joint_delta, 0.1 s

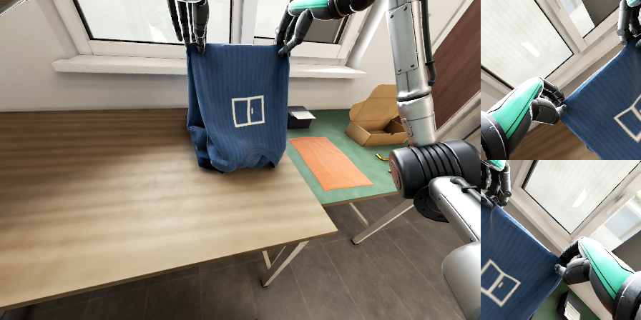R joints 90 43 -24 89 60 -82 6, 674 -269 1097, 37 12 -92, 88 28 39, 2, tips 18 44 121, 19 62 126, 4 60 125, -12 54 122, -27 56 109. L joints 117 11 -67 80 44 -84 54, 662 -59 1099, 38 -4 -92, -91 13 -39, 1, tips 18 -43 122, 22 -60 126, 4 -58 125, -12 -54 122, -27 -55 110. Torso joints 124. Base. Head -16 26. Camera 217 -25 1160, 70 -25 -67, -26 -96 8

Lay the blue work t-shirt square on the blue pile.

R507483484465491503486498t501522489i501481493m501491496r500499500l500500500 L488493498470503517485499t502477488i499518493m500508496r500501500l500500500
